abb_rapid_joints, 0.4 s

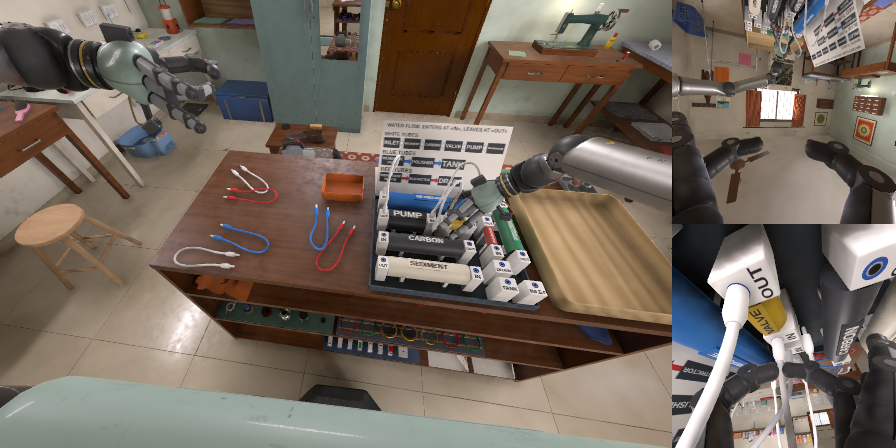R joints 94 47 -116 68 -43 41 -37, 655 -275 930, 11 61 -79, -95 29 9, 2, tips 0 -14 130, 23 92 137, 0 6 132, -23 94 136. L joints 96 81 -78 105 -27 54 -4, 534 237 1314, 22 -96 -18, 97 23 -1, 42, tips 0 31 129, 23 -102 129, 0 -29 131, -23 -102 129. Torso joints 753. Base. Head 6 50. Camera 131 8 1475, 63 6 -77, 10 -100 0
T_ROB_R: MoveAbsJ [94.3,47.3,-116.2,68.4,-42.8,41.2,-36.7], vmax, fine, tool0;
T_ROB_R: g_MoveTo 2.1;
T_ROB_R: Set_thumb [0.0,-14.3,129.7];
T_ROB_R: Set_index [23.0,92.4,137.0];
T_ROB_R: Set_middle [0.0,5.5,131.5];
T_ROB_R: Set_ring [-23.0,93.7,136.5];
T_ROB_L: MoveAbsJ [96.5,81.4,-78.3,105.5,-26.6,53.6,-3.9], vmax, fine, tool0;
T_ROB_L: g_MoveTo 42.3;
T_ROB_L: Set_thumb [0.0,30.9,129.0];
T_ROB_L: Set_index [23.0,-102.4,129.4];
T_ROB_L: Set_middle [0.0,-29.1,130.6];
T_ROB_L: Set_ring [-23.0,-102.1,129.5];
Set_torso [753.4];
Set_base [0.0,0.0,0.0];
Set_head [5.6,50.5];

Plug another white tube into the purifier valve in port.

T_ROB_R: MoveAbsJ [94.5,47.2,-116.3,68.2,-43.0,41.5,-36.8], vmax, fine, tool0;
T_ROB_R: g_MoveTo 0.0;
T_ROB_R: Set_thumb [0.0,-8.9,126.5];
T_ROB_R: Set_index [23.0,93.4,136.4];
T_ROB_R: Set_middle [0.0,-1.5,127.7];
T_ROB_R: Set_ring [-23.0,95.8,135.5];
T_ROB_L: MoveAbsJ [96.4,81.4,-78.3,105.5,-26.6,53.6,-3.9], vmax, fine, tool0;
T_ROB_L: g_MoveTo 42.6;
T_ROB_L: Set_thumb [0.0,31.1,129.6];
T_ROB_L: Set_index [23.0,-102.6,129.3];
T_ROB_L: Set_middle [0.0,-29.9,130.0];
T_ROB_L: Set_ring [-23.0,-101.5,129.7];
Set_base [0.0,-0.1,0.0];
